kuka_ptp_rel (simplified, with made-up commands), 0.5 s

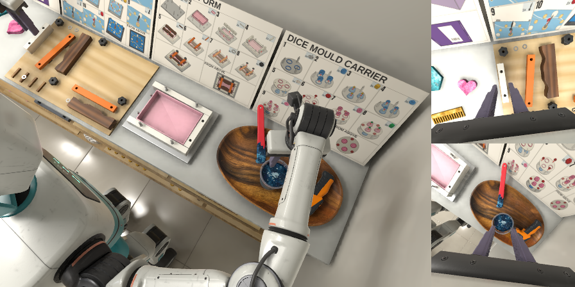R joints 129 47 -126 77 -64 91 -17, 515 -363 212, 0 0 -100, 63 -78 0, 45. L joints 120 83 -123 69 94 -89 -4, 386 643 79, 0 0 -100, 18 -98 0, 32. Torso joints 381. Base. Camera 239 -361 962, 25 21 -94, 64 -77 0

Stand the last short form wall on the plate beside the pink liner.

L: PTP_REL {A1 -3.20, A2 -0.18, A3 -0.74, A4 -0.10, A5 1.17, A6 3.76, A7 -0.05}
